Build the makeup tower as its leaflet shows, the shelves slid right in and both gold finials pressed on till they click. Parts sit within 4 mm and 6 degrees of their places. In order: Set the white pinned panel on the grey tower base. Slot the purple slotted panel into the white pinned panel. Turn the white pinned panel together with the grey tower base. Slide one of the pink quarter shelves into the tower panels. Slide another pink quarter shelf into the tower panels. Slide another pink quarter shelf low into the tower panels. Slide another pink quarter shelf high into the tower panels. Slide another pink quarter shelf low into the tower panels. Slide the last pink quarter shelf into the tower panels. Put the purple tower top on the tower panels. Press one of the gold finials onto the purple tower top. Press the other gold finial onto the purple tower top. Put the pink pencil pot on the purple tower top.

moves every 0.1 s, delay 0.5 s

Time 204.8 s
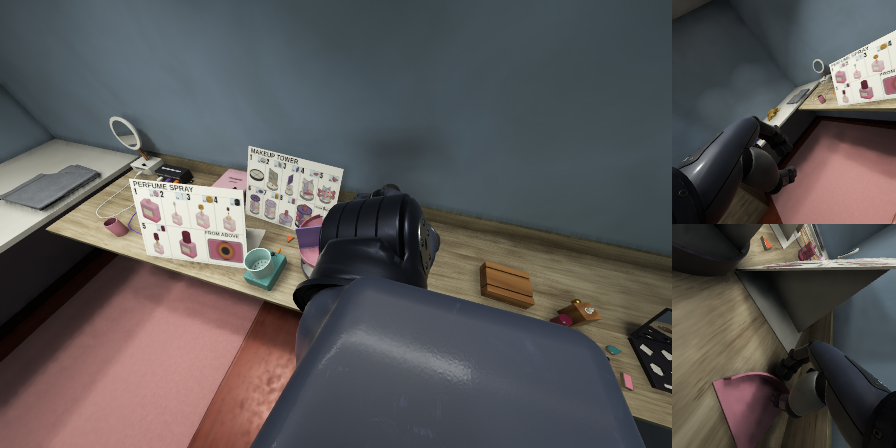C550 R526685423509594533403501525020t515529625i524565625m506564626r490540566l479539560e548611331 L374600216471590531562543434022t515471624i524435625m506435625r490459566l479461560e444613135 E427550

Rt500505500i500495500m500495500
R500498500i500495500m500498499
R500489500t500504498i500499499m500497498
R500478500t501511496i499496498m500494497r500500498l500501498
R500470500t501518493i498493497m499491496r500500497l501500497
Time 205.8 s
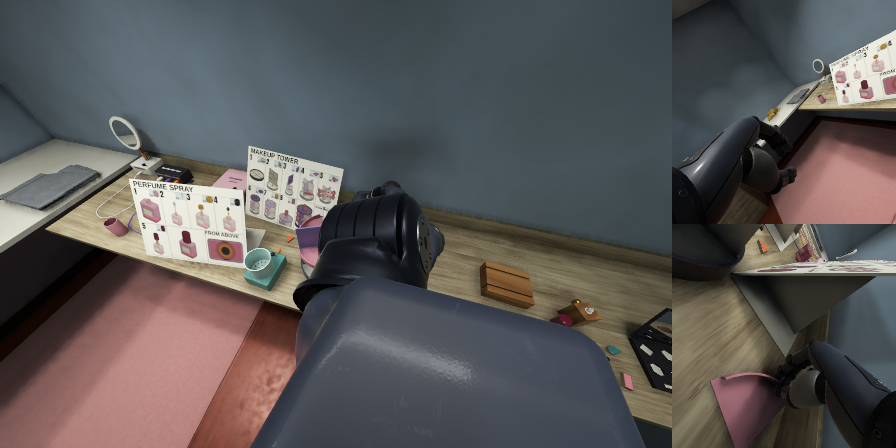C550 R526679423509594533403501525000t516539625i524554625m506552625r490540565l479539559e553609329 L374600216471590531562543434022t515471624i524435625m506435625r490459566l479461560e444613134 E427550

R491484472504500500500
R494490482503500500500r499501497l500501498
R497496492
R499499498
Rr500501499l500501498
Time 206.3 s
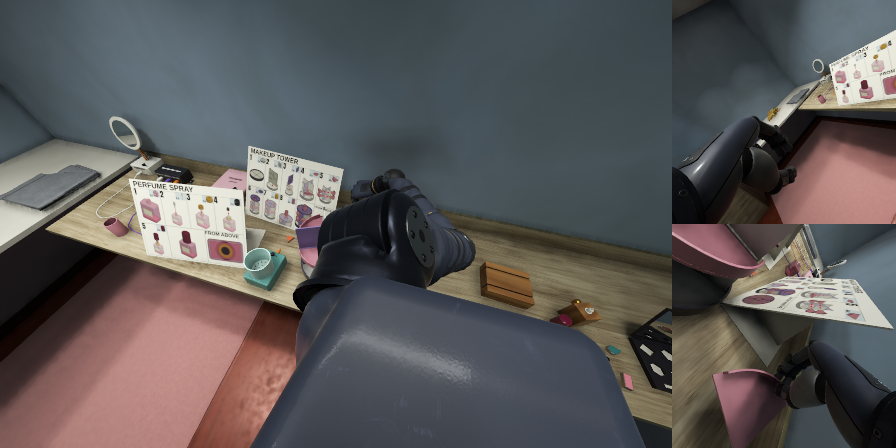C550 R522660413510592538403500525000t516540624i524554625m506552625r491540560l479539555e566606315 L374600216471590531562543434022t515471624i524435625m506435625r490459566l479461560e444613135 E427550

hold
hold
Rr500501499l500501499
R499500500
hold
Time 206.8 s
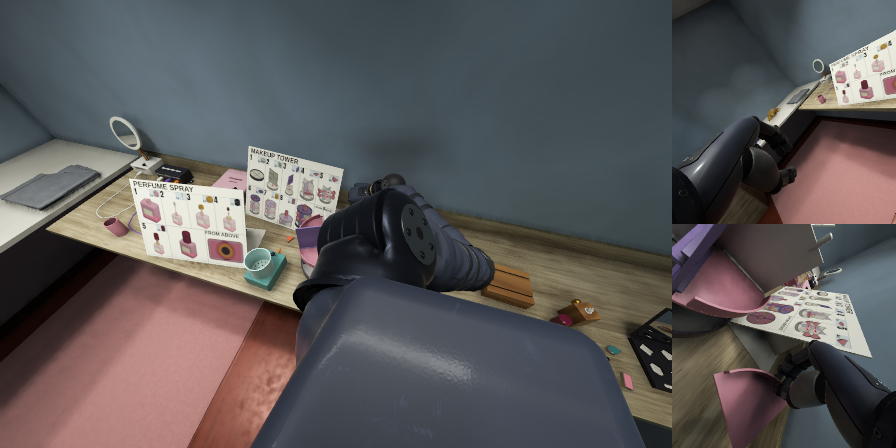C550 R520656406510591541403499526000t515540624i524554625m505552625r490541557l479540553e568606310 L374600216471590531562543434022t515471624i524435625m506435625r490459566l479461560e444613134 E427550

hold
hold
B497500500
B487500500
B472500500
B459500500
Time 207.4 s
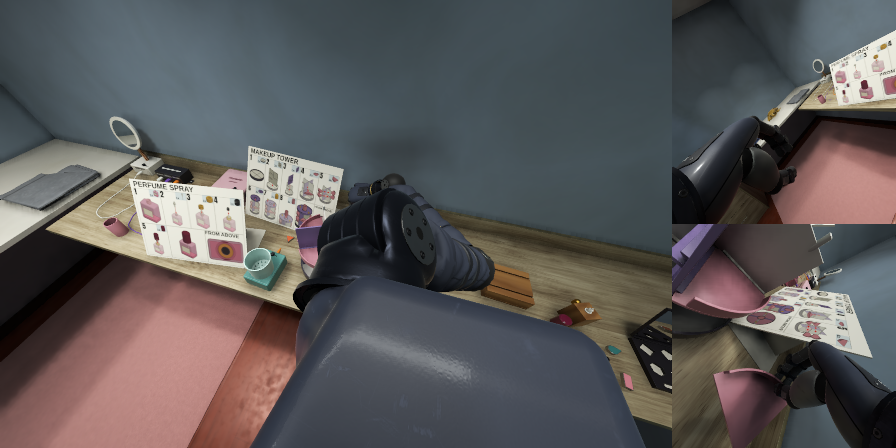C550 R520656406510591541403499526000t515540624i524554625m505552625r490542556l478542550e568606310 L374600216471590531562543434022t515471624i524435625m506435625r490459566l479461560e444613135 E427550

B450500500
B444500500
B441500500
B442500500
B447500500
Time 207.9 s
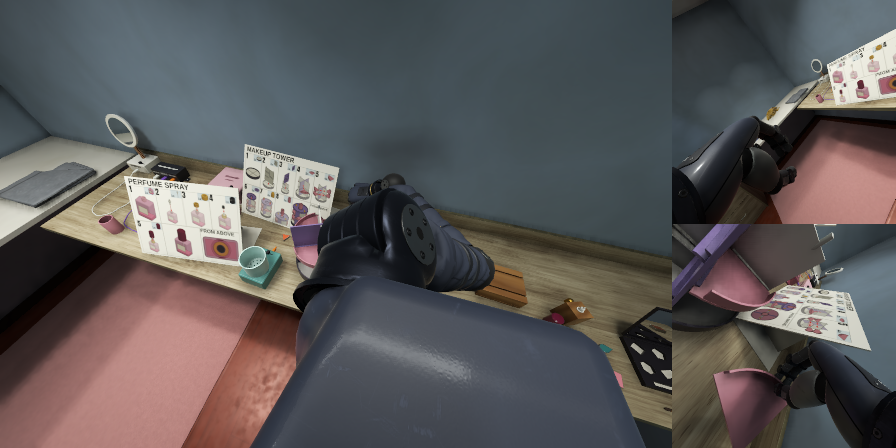C550 R521656406510591541403499526000t515540624i524554625m505552625r490542556l478542550e570606309 L374601216471591531562542434022t515471624i524435625m506435625r490459566l479461560e445613134 E427550

B456500500
B468500500
B482500500
B494500498
B500500488
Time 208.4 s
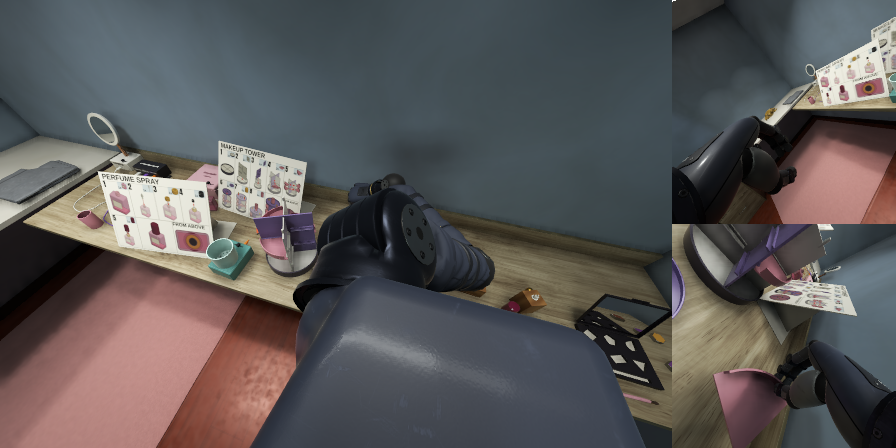C550 R520656406510591541403499526000t515540624i524554625m505552625r490542556l478542550e568606310 L374600216470590531562543434022t515471624i524435625m506435625r490459566l479461560e443613135 E427550

B501500473
R502500500 L501500501 B501500459
L503498501 B500500447
R503500500 B500500438
L500500501 B500500431
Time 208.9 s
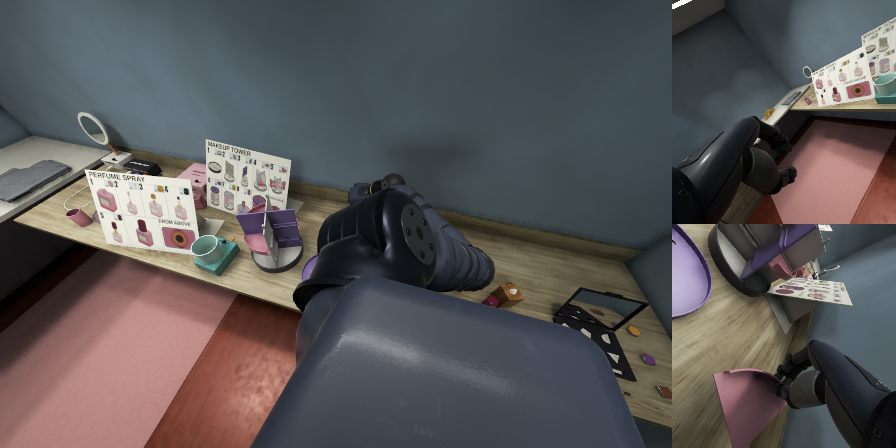C550 R520656406510591541403499526000t515540624i524554625m505552625r490542556l478542550e568606310 L374601216471590531562543434022t515471624i524435625m506435625r490459566l479461560e444613135 E427550

R500500499 B500500429
B500500429
Rt500518493i498491497r500501500 B500500433
B500500439
B500500449
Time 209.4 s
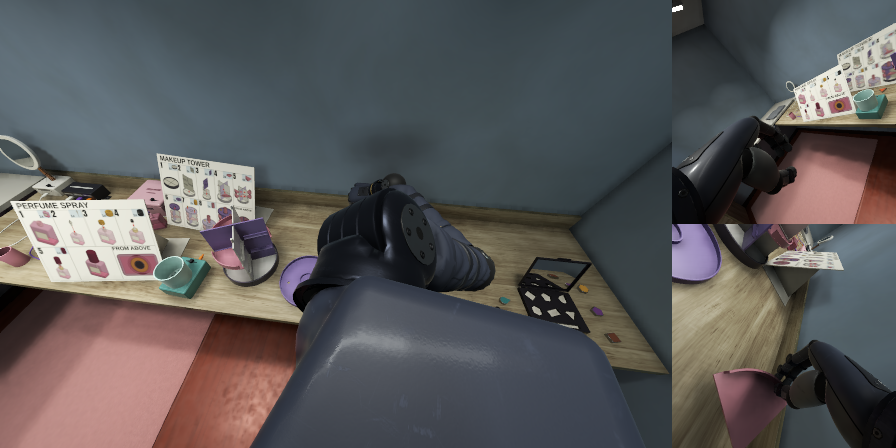C550 R520656406510591541403499526000t515540624i524554625m505552625r490542556l478542550e568606310 L374600216471590531562543434022t515471624i524435625m506435625r490459566l479461560e443614135 E427550

R499500500 B500500461
R498499500 B500500475
R498499500 L500500498 B500500489
R498499500 L500500498
hold
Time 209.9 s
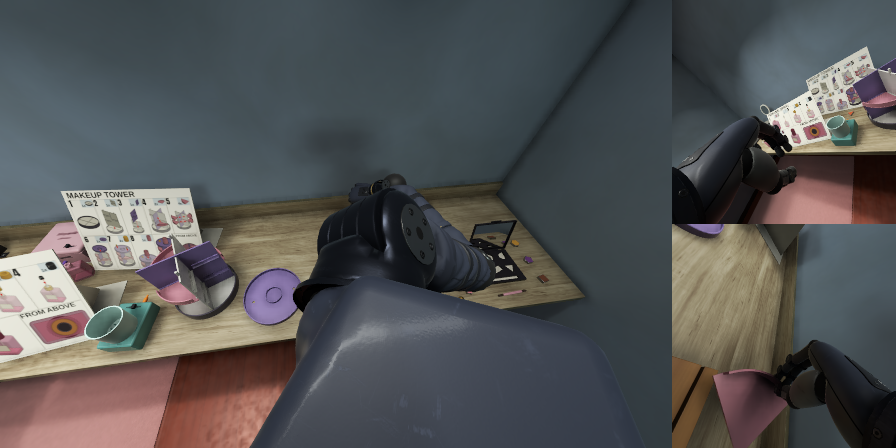C550 R521656406510591541403499526000t515540624i524554625m505552625r490543556l478542550e568606309 L374600216471590531562543434022t515471624i524435625m506435625r490459566l479461560e443614135 E427550

hold
hold
hold
R491500496500495500500
R480501492500490499500
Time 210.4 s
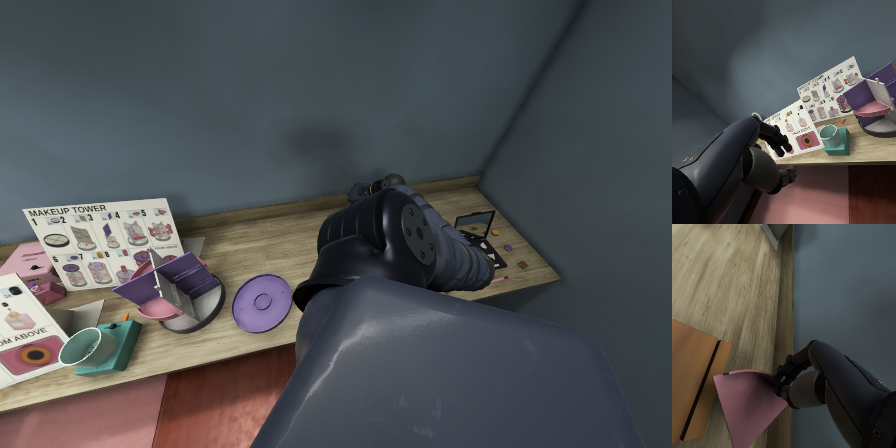C550 R520656406510591541403499526000t515540624i524554625m505552625r490543556l478542550e568606310 L374600216471590531562543434022t515471624i524435625m506435625r490459566l479461560e444613135 E427550

R470501489500485499500
R464502487499482499500
R461502487499480499500i497490496m500492496
R460503486499480499500
R461502485500480499500
R463502485500479499500
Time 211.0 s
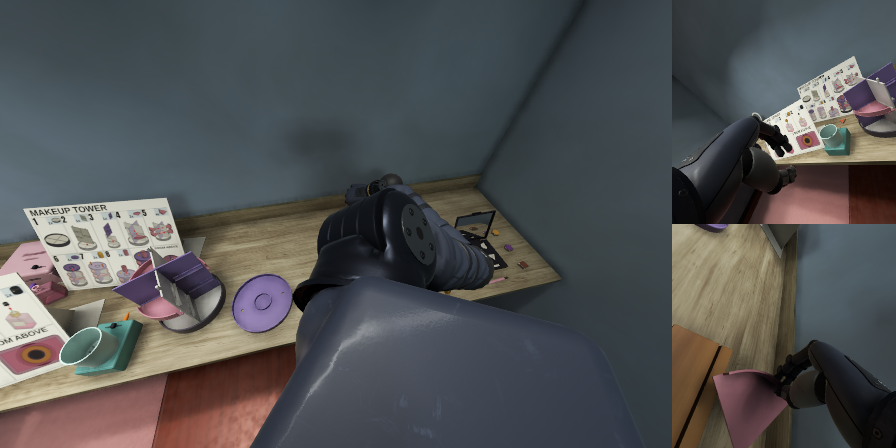C550 R514657404506591542401500516000t515540624i524553625m505552625r490543556l478542550e567606312 L374600216471590531562543434022t515471624i524435625m506435625r490459566l479461560e444613135 E427550

R465502486500479499500
R466502486500479499500
R468502486501479498500
R469502487501479498500
R471502487501480499500
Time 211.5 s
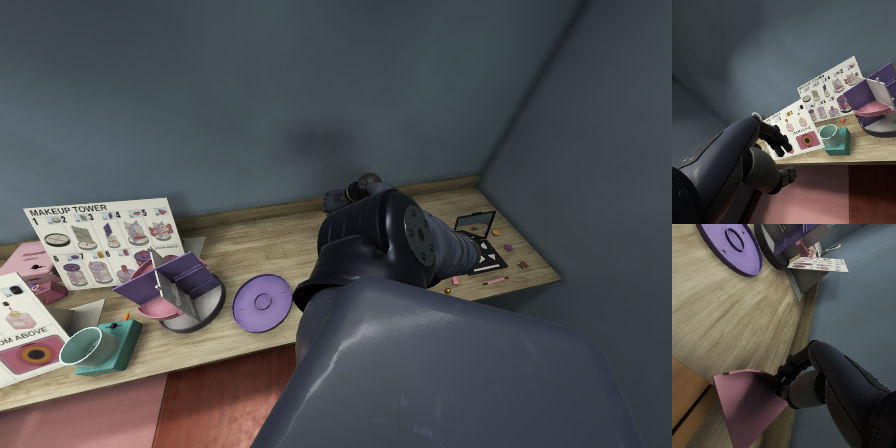C550 R492658396493591541403502478000t515540624i523553625m505552625r490543556l478542550e563605321 L374600216471590531562543434022t515471624i524435625m506435625r490459566l479461560e444613135 E427550

R473502488502480499500
R475502488501479498500
R476502489500479498500
R478502489500480498500
R480502490499480498500
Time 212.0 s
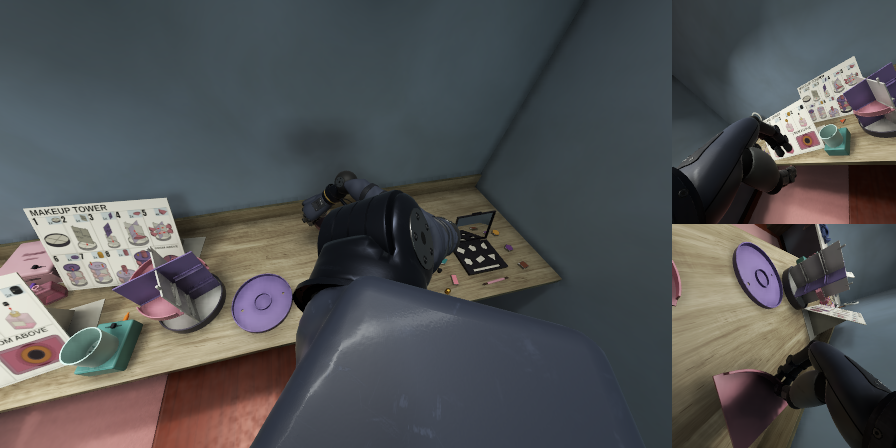C550 R474659388480591537419506441000t515540624i523553625m505552625r490543556l478542550e554605333 L374600216471590531562543434022t515471624i524435625m506435625r490459566l479461560e444613135 E427550

R481502490498480497500
R483502491498479496500
R484502492498480496500
R485503493498480496500
R486509492498481495500
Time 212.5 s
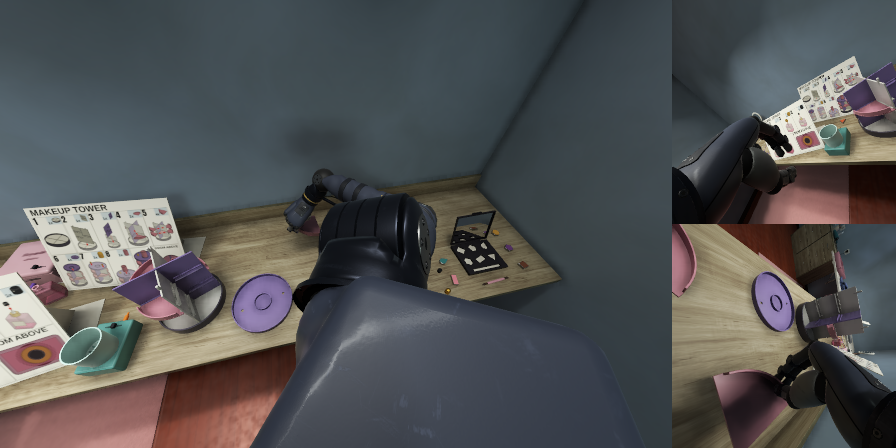C550 R460661382470591529448509415000t515540624i523553625m505552625r490543556l478542550e543603343 L374600216471590531562543434022t515471624i524435625m506435625r490459566l479461560e444613135 E427550

R487517493498482495500
R491527494499487496500
R495532497500493498500
R498528498500497499500
R499520499500499500500
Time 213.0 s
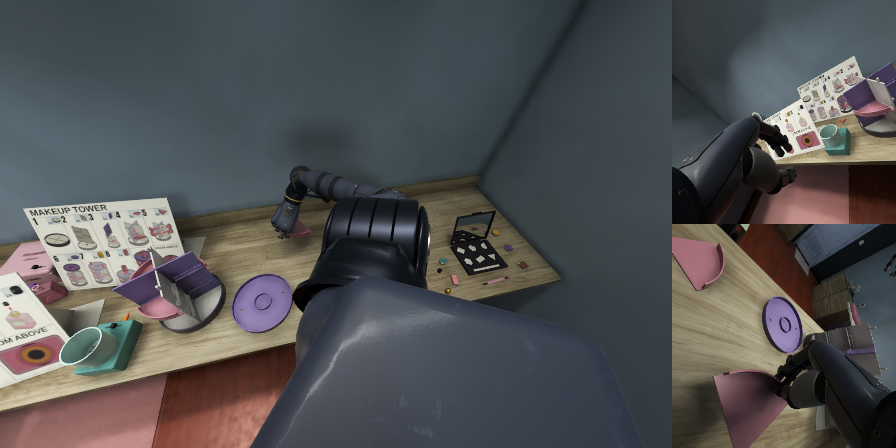C550 R451663377469594513485509402000t515540624i523553625m505552625r490543556l478542550e527601351 L374600216471590531562543434022t515471624i524435625m506435625r490459566l479461560e444613135 E427550

R500511499
hold
hold
hold
hold
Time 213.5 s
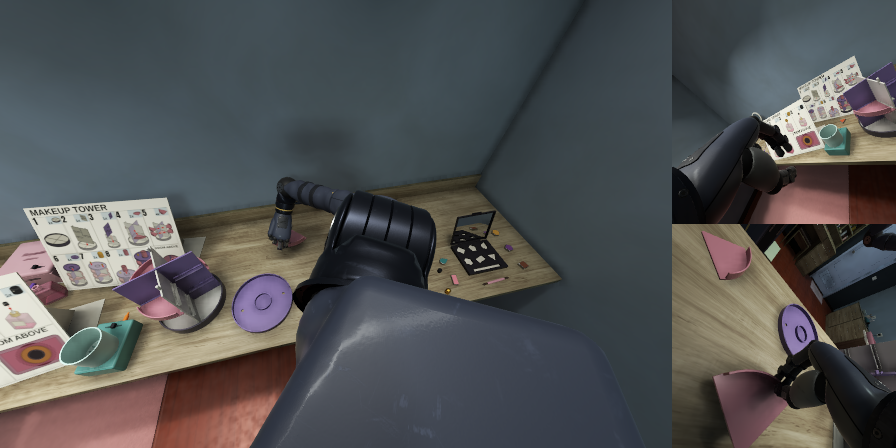C550 R447677374472596506502507400000t515540624i523553625m505552625r490543556l478542550e514606350 L374600216471590531562543434022t515471624i524435625m506435625r490459566l479461560e444613135 E427550

hold
hold
R501500501
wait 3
R500505500499501499500
R500511500498501498500
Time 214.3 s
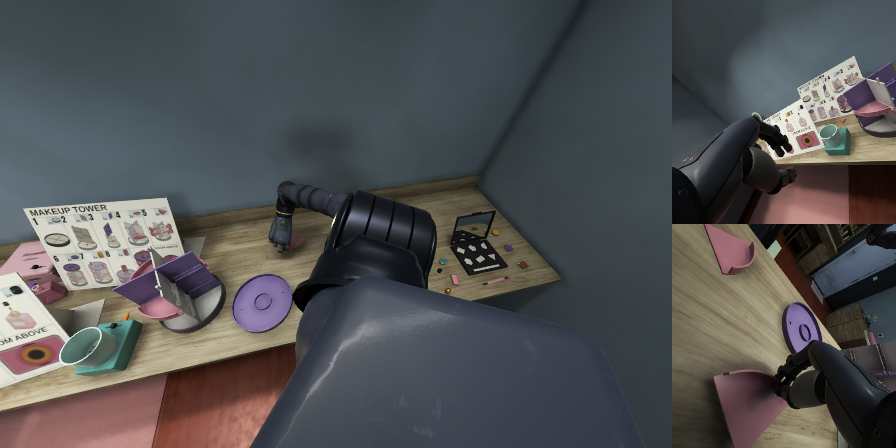C550 R448679374472596506502507400000t515540624i523553625m505552625r490543556l478542550e514606349 L374601216471590531562543434022t515471624i524435625m506435625r490459566l479461560e444613135 E427550

R500511500
R500508500500501499500
R500507499
R500507500
R500504500
hold
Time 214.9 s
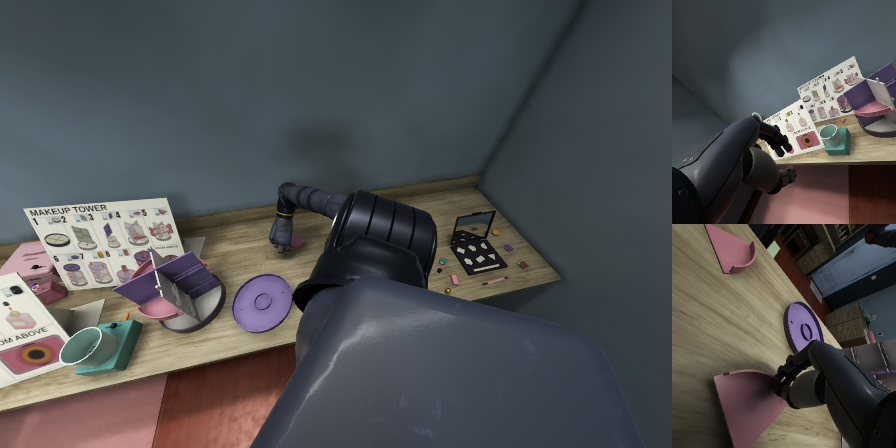C550 R448682374473596505501505400000t515540624i523553625m505552625r490543556l478542550e511607349 L374600216471590531562543434022t515471624i524435625m506435625r490459566l479461560e444613135 E427550

Rt499518493
hold
hold
hold
Rt500510497i499495498m500496498
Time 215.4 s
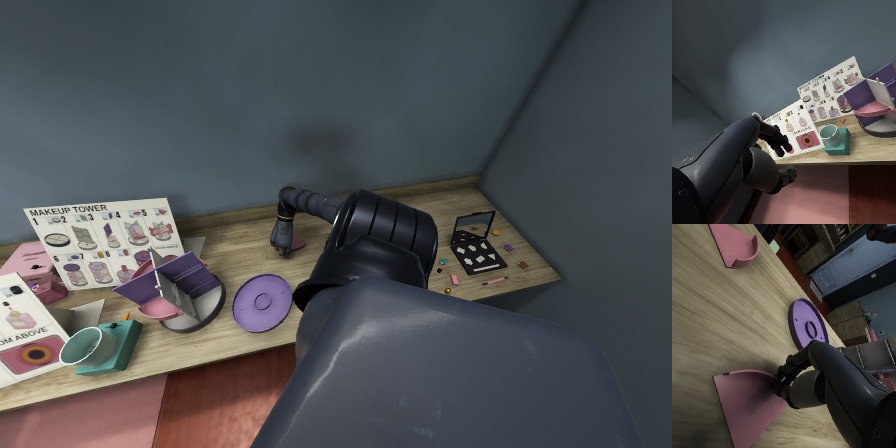C550 R448685374474596505501506400000t515540624i523553625m505552625r490543556l478542550e510608348 L374600216471590531562543434022t515471624i524435625m506435625r490459566l479461560e444613135 E427550

Rt501500500i500501500m500499500
Rt500499500i500502500m500502500
Rt500498500i500503500m500503500
Rt500497500i500504500m500504500
Rt500492500i500507500m500509500r500499502l500499501
Rt500490500i500509500m500512500r500500504l501498505
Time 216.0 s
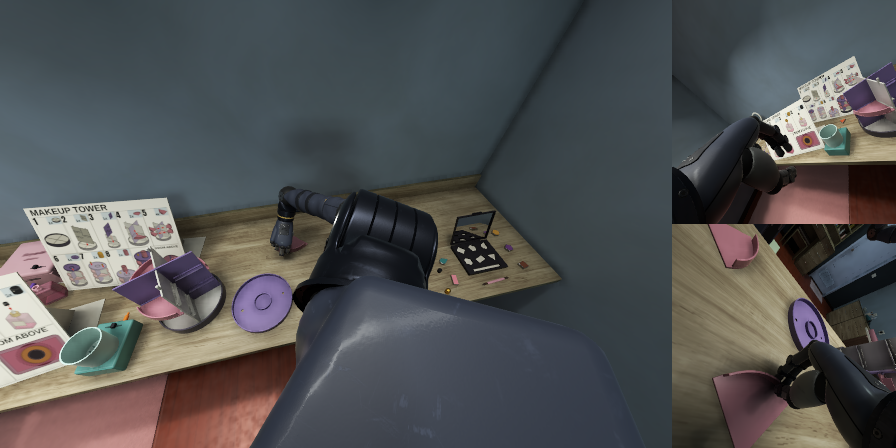C550 R448685374474596505501506400000t514539625i523554625m505552626r490543556l478542550e510608348 L374601216471590531562543434022t515471624i524435625m506435625r490459566l479461560e444613135 E427550

Ri501508500r500499503l500498504
Rm501505500r500498506l501498506
Rr500498505
Rl501500504
Rr500500502l500500502
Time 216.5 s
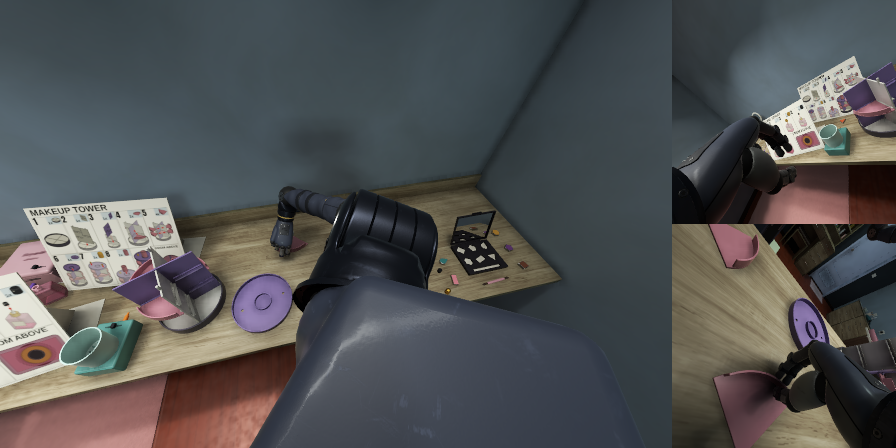C550 R448685374474596505501506400016t515531625i523562625m506562626r490542558l478541552e510608348 L374600216471590531562543434022t515471624i524435625m506435625r490459566l479461560e444613135 E427550

Rr500500502
Rl500500501
hold
hold
hold
hold
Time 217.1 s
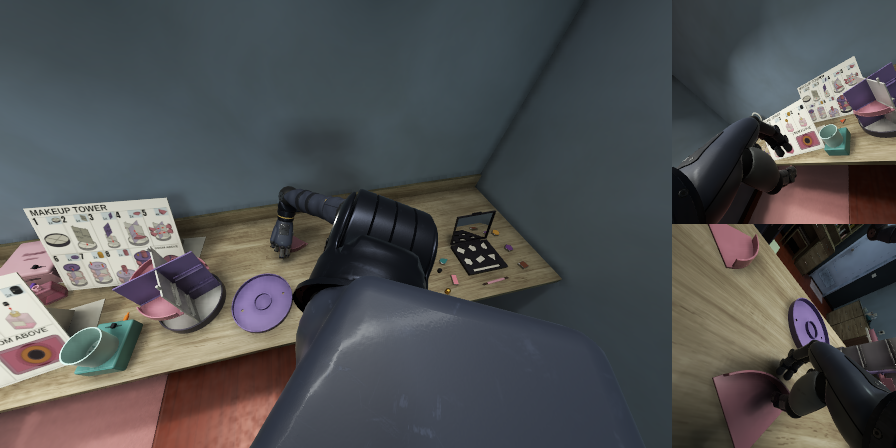C550 R448685374474596505501506400025t515527625i524566625m506566626r490540566l479539560e510608348 L374600216471590531562543434022t515471624i524435625m506435625r490459566l479461560e444613135 E427550

R500494500
R500483500
R500474500
R500469500
R498470500499504500500
R493474498499511499500
R489482497499517498500
R488492497499520498500
R488497497499522499500
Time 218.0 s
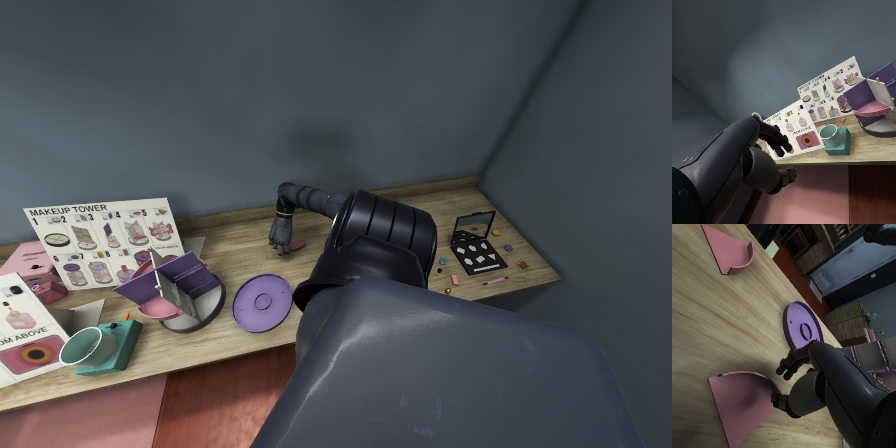C550 R448677374474596506501506400025t515527625i524566625m506567626r490540566l479539560e515605350 L374600216471590531562543434022t515471624i524435625m506435625r490459566l479461560e444613135 E427550

R487498497499522499500
R488499498499522500500
R488498499499522500500
R489498500499522501500
R489498500500522502500
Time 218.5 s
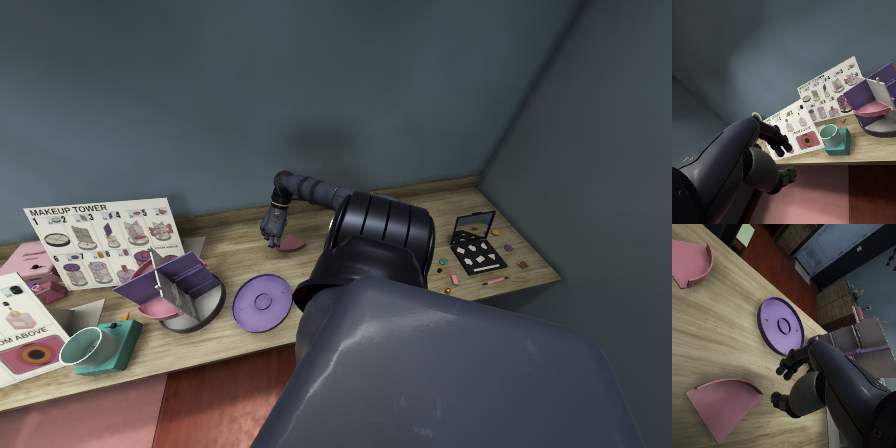C550 R443667373479597511474505404025t515527625i524566625m506567626r490540566l479539560e520605350 L374601216471590531562543434022t515471624i524435625m506435625r490459566l479461560e444613135 E427550

R490498502500522502500
R491498503500522502500
R491498504500522503500
R492499504500521503500
R493498504500522504500
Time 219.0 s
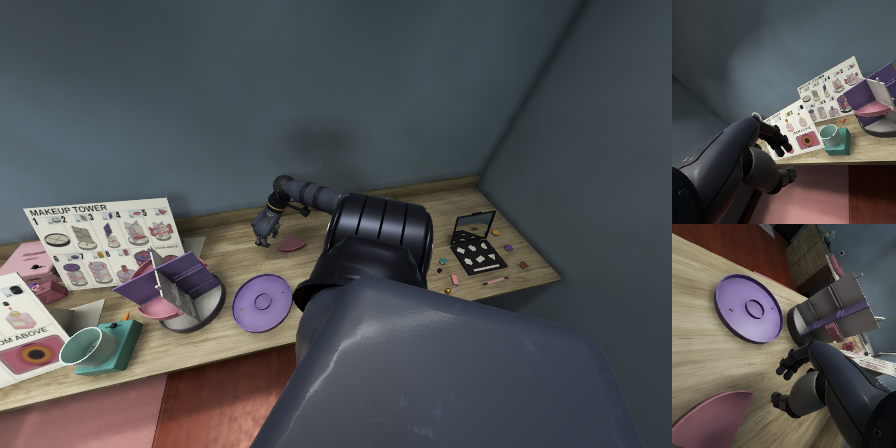C550 R437666373485597516436503423025t515527625i524566625m506567626r490540566l479539560e524608346 L374601216471590531562543434022t515471624i524435625m506435625r490459566l479461560e444613135 E427550

R494498504500522504500
R495498504500521504500
R496498505499521504500
R498499505498522504500
R499498505498522505500
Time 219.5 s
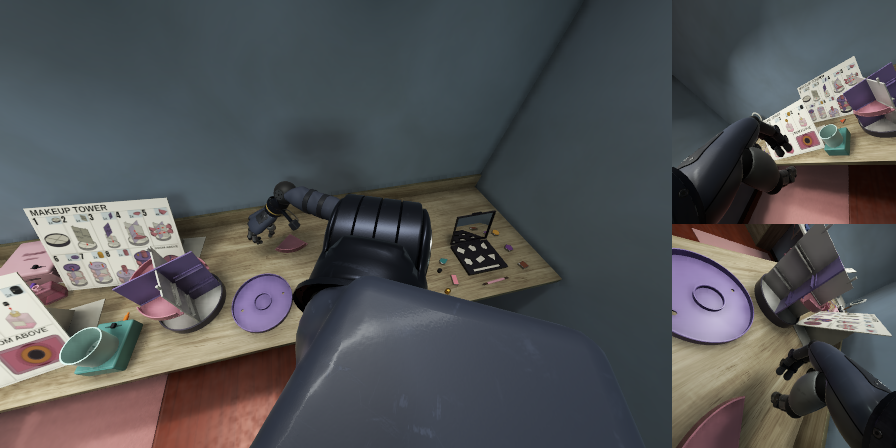C550 R432665375488597522411499455025t515527625i524566625m506567626r490540566l479539560e528612341 L374600216471590531562543434022t515471624i524435625m506435625r490459566l479461560e444613135 E427550

R500498504499522505500
R501498504499521504500
R502498504498521504500
R504499503497522504500
R505499502497522504500
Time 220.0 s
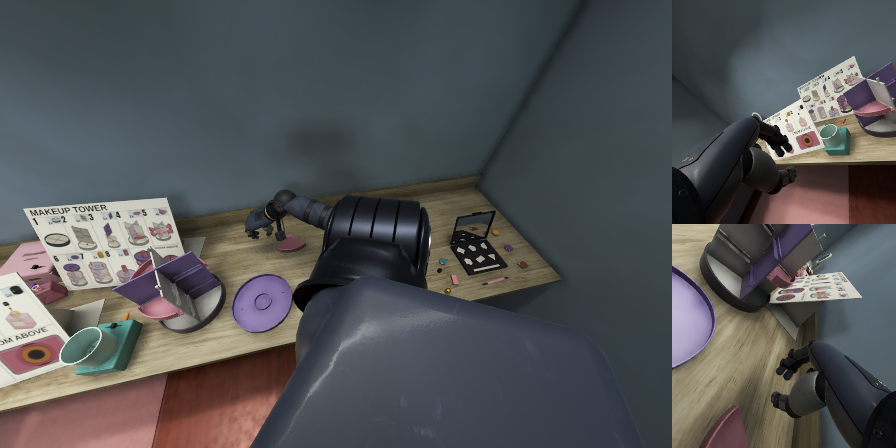C550 R430664378490597524401491496025t515527625i524566625m506567626r490540566l479539560e528619332 L374600216471590531562543434022t515471624i524435625m506435625r490459566l479461560e444613135 E427550

R506498502497521504500
R507498502496521504500
R509498501496521503500
R510498500496521502500
R511498498496521502500e491505483
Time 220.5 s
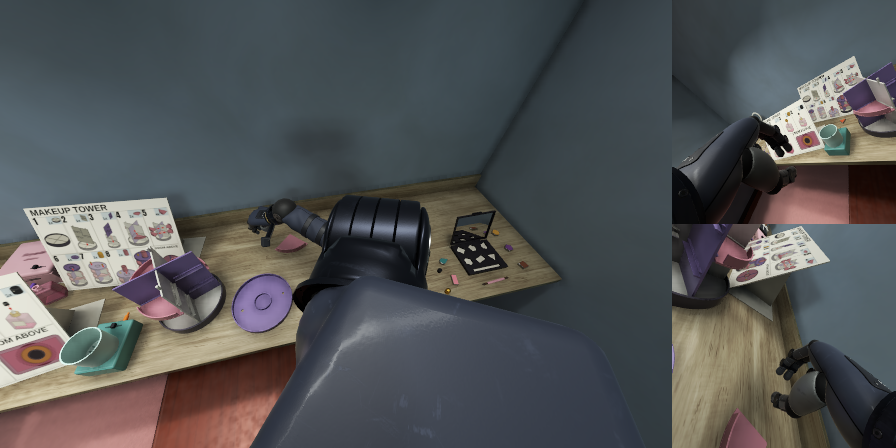C550 R432663380492597523410483540025t515527625i524566625m506567626r490540566l479539560e524628317 L374600216471590531562543434022t515471624i524435625m506435625r490459566l479461560e444613135 E427550

R512498497496522501500e500501494
R514498496495522500500e502500499
R515498495494521500500e502500502
R515498494493521499500e503499505
R516500493493521499500e503498507
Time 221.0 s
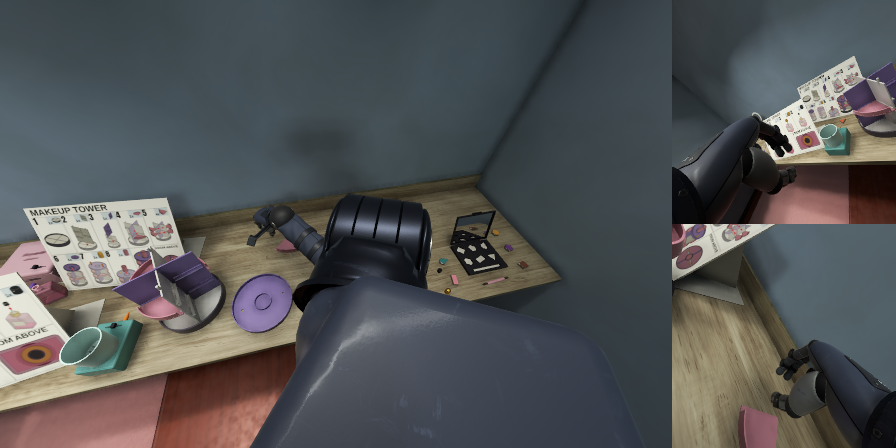C550 R436662381494598518432482571025t515527625i524566625m506567626r490540566l479539560e517633304 L374601216471590531562543434022t515471624i524435625m506435625r490459566l479461560e444613135 E427550

R516502493493521500500e501499503
R515512494493518500500e503499502
R511527495495514500500e503500498
R508533497497509500500e504500497
R504528499e504500499
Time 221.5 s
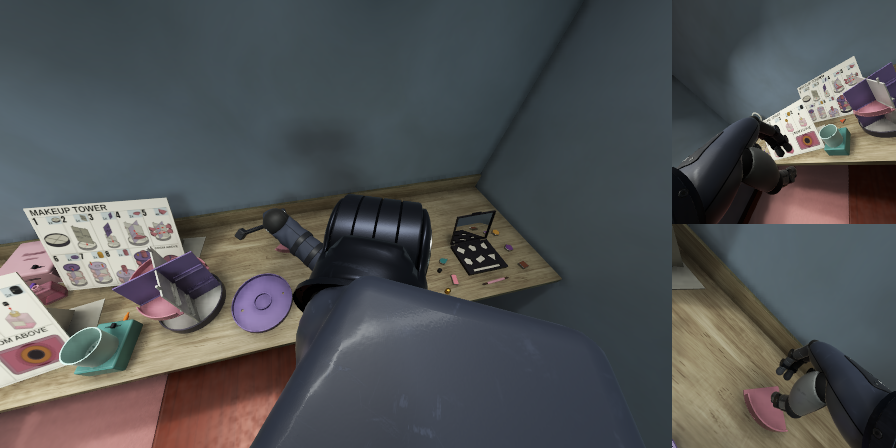C550 R444661377499600509466491594025t515527625i524566625m506567626r490540566l479539560e518633305 L374600216471590531562543434022t515471624i524435625m506435625r490459566l479461560e444613135 E427550

R501518500e502500501
hold
R500501499500500500500
hold
R500500500
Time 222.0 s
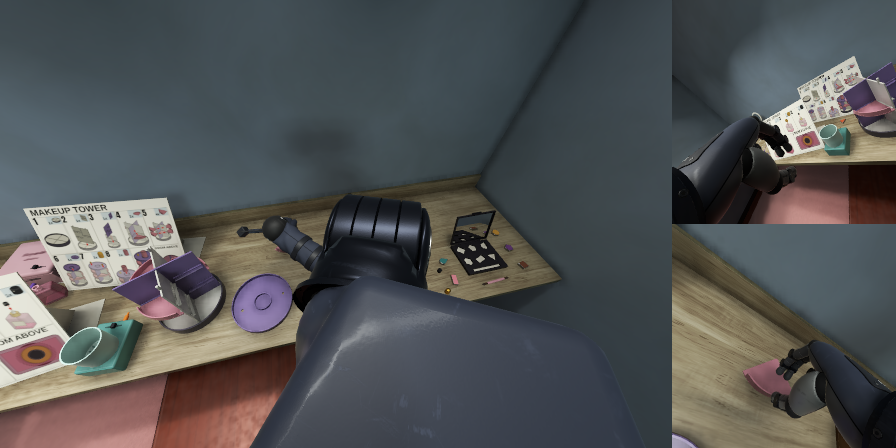C550 R451672375500600500492500600025t515527625i524566625m506567626r490540566l479539560e520633304 L374601216471590531562543434022t515471624i524435625m506435625r490459566l479461560e444613135 E427550

hold
hold
R500507500
R500515500
R500517500
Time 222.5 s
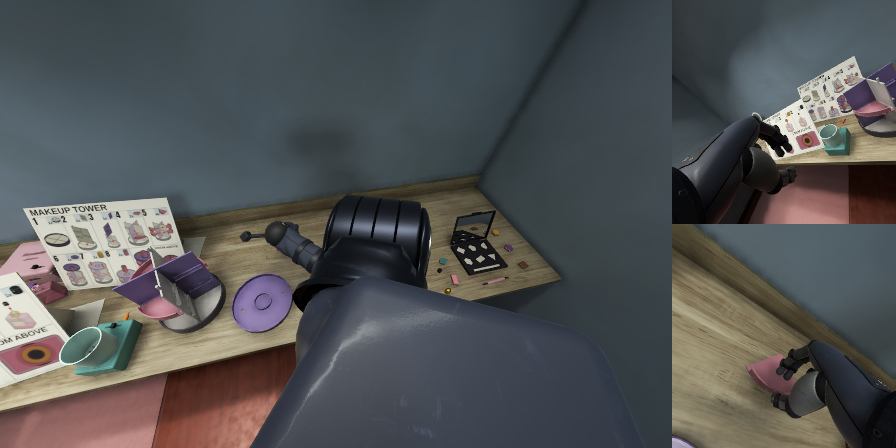C550 R451675375500600500492500600025t515527625i524566625m506567626r490540566l479539560e520633304 L374600216471590531562543434022t515471624i524435625m506435625r490459566l479461560e444613135 E427550

R500516500
R500514500
R500511500
hold
R500501499
hold
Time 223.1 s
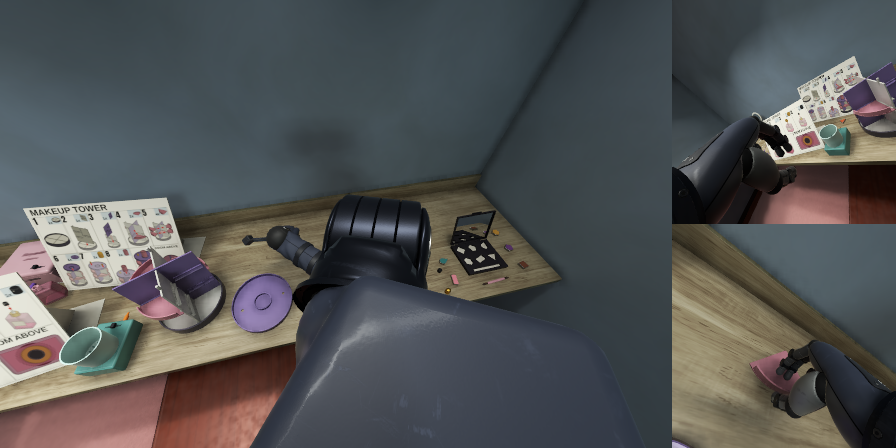C550 R451682375500600500492500600025t515527625i524566625m506567626r490540566l479539560e520633303 L374600216471590531562543434022t515471624i524435625m506435625r490459566l479461560e444613135 E427550

hold
Rt500506500i500496500m500495500
Rm500494500
Rt500506500i500495500m500494500
Rt500506500i500495500m500494500
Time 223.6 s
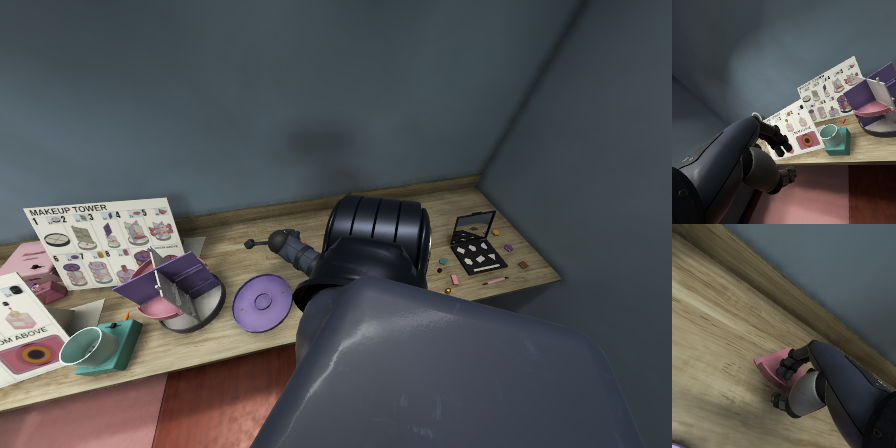C550 R451685374500600500492500600025t515527625i524566625m506567626r490540566l479539560e519633303 L374600216471590531562543434022t515471624i524435625m506435625r490459566l479461560e444613135 E427550

Rt500505500i500495500m500494500
Rt500506500i500495500m500494500
Rt500506500i500495500m500494500
Rt500506499i500495500m500495499
Rt500501499i500495500m500499499
Rt501506498i499499499m499496498
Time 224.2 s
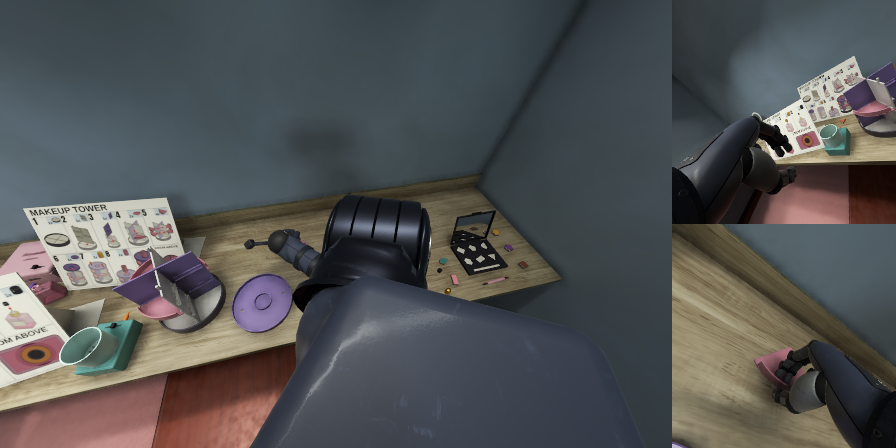C550 R451685374500600500492500600010t515535625i524560625m507559626r490540566l479539560e519633303 L374600216471590531562543434022t515471624i524435625m506435625r490459566l479461560e444613135 E427550

Rt501513496i499496498m499493497r500500498l500500498
Rt502520493i498494497m499490496r500500497l501500497
R500498500t502521492i498492497m499489495
R500489500503500500500r500500497l501501497e507498505
R500478500507500500500r500500497e511497504
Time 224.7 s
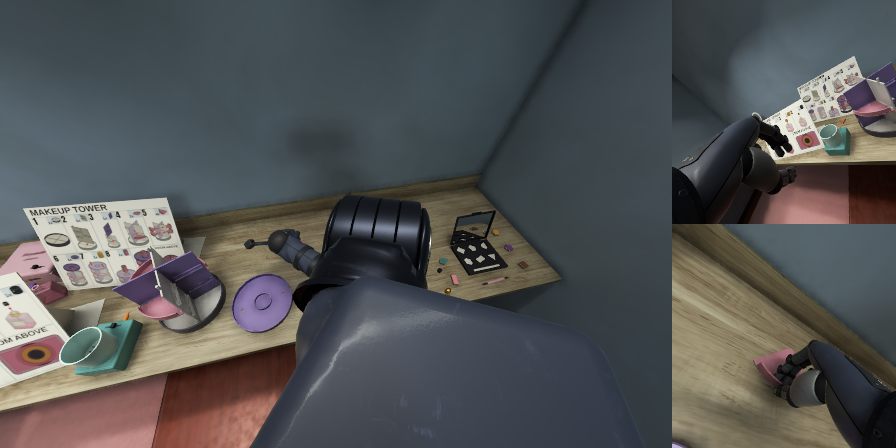C550 R451685374500600500492500600001t515538625i524554626m507554626r490540566l479539560e520633303 L374600216471590531562543434022t515471624i524435625m506435625r490459566l479461560e444613135 E427550

R500471499507500500500i499491496l500500498
R499469497505499501500r500500497l500500498
R492467493504495501500
R483467487503490501500i498492497r500501497l500501498
R475474481502484501500
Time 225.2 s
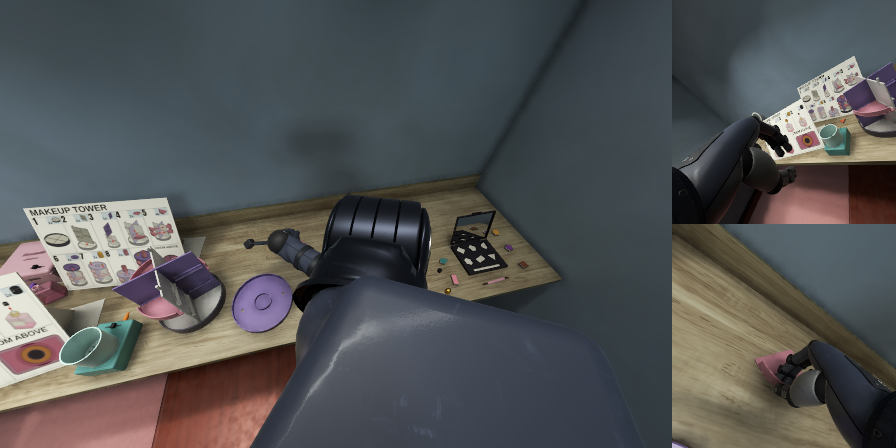C550 R451680375500600505492495600000t515541625i523555625m506553626r490540561l479540555e522632304 L374600216471590531562543434022t515471624i524435625m506435625r490459566l479461560e444613135 E427550

R471482476502480501500
R470485474502479502500m500489494r499501498l500501498e505497510
R470486473502479502500e504496512
R473486471502479502500
R475485468501478502500
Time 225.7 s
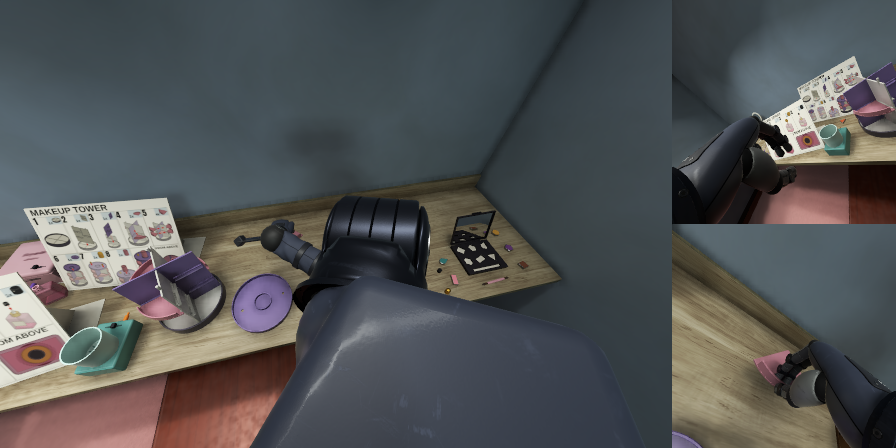C550 R446665371497599512481488597000t515540625i524554625m506553626r491541558l479540553e524632304 L374601216471590531562543434022t515471624i524435625m506435625r490459566l479461560e444613135 E427550

R479485465500478501500
R482485463499479500500
R486485460499479499500
R489485458498479498500
R492485456498479498500e497495515
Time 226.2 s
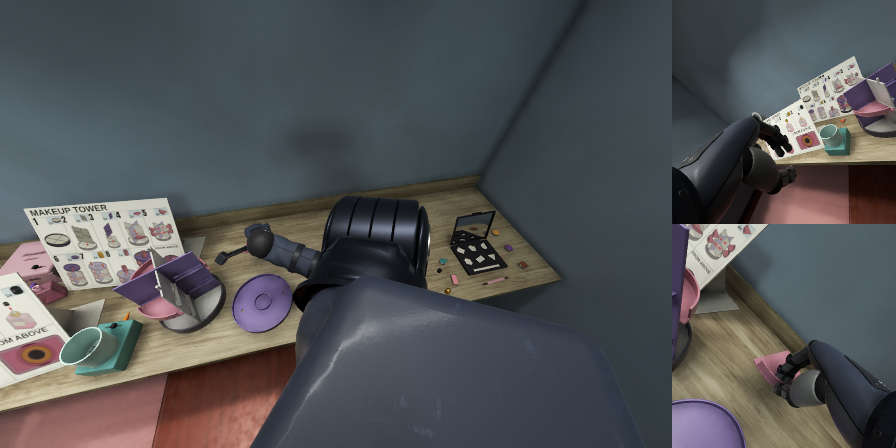C550 R430657355489599513445483582000t515540625i524554625m508553626r490542556l478542551e525630310 L374601216471590531562543434022t515471624i524435625m506435625r490459566l479461560e444613135 E427550

R493487455498479497500
R492495458499480497500
R490504465499483497500
R488519479499490498500
R487531492499496500500
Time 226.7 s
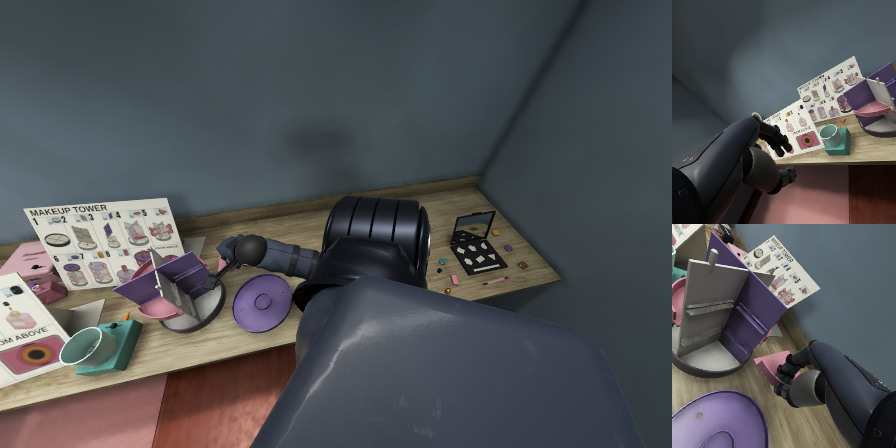C550 R421648331487599506415486550000t515540625i524554625m508553626r490542556l478542551e525628316 L374601216471590531562543434022t515471624i524435625m506435625r490459566l479461560e444613135 E427550

R487533499
R487528502
R487521502
R487515502
R492508501
